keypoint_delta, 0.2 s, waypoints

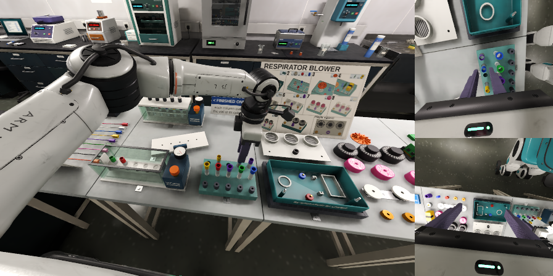R 415 149 106, 0 100 0, -99 0 16, 128. L 122 415 323, -1 100 0, -14 0 -99, 32. Base. Head 9 46. Camera 516, 0 71 70, 100 0 0

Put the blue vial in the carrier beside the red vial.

R500500500 L500511500 B500500500 E500500
